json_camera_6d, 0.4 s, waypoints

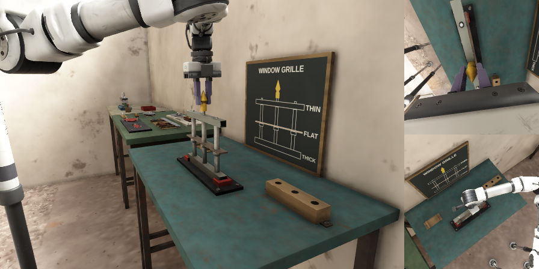R 4 -109 782, 3 97 24, 91 -13 40, 24. Base. Camera 323, -2 -97 -23
{"arm": {"position": [0.004, -0.109, 0.782], "rotation": [-0.416, -0.203, 0.887, 0.909, -0.126, 0.397], "gripper": 0.024}, "base": [0.000, 0.000, 0.000]}

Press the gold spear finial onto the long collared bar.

{"arm": {"position": [0.004, -0.106, 0.782], "rotation": [-0.417, -0.204, 0.886, 0.909, -0.122, 0.399], "gripper": 0.050}, "base": [0.000, 0.000, 0.000]}
